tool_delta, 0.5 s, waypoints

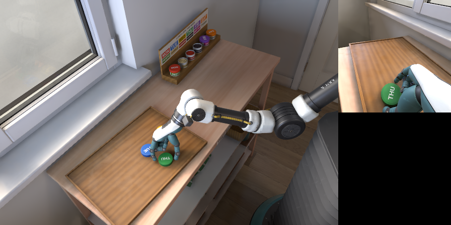R -80 825 544, 0 89 -45, -100 0 0, 39, tips 16 10 124, 15 85 125, 6 44 74, -9 40 66, -21 39 60. Base. Camera 848, -6 74 68, 100 8 0

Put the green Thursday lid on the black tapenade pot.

R499500502500500500491t499504500i500493500m500500499r499500500l500501500 B500501500
